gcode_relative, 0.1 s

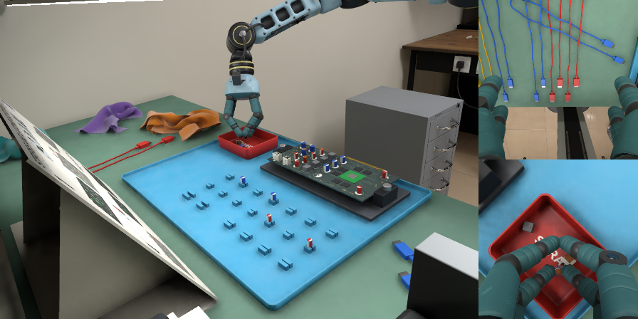R 407 -562 45, 29 31 -91, 73 -68 0, 0, tips 19 -5 131, 19 8 131, -19 11 131, -19 -11 132. L 489 102 266, 0 0 -100, 0 -100 0, 112, tips 19 66 131, 19 -66 131, -19 -66 131, -19 66 131. Base. Camera 890 139 381, -50 -75 -43, -81 58 -9

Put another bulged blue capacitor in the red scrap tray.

T1 G91 G1 X0.0 Y0.0 Z0.0 A0.0 B0.0 C0.0 S7.8
T1 M100 (thumb) 0.0 -4.2 0.0
T1 M100 (index) 0.0 4.0 0.5
T1 M100 (middle) 0.0 3.0 0.5
T1 M100 (ring) 0.0 -3.5 0.5
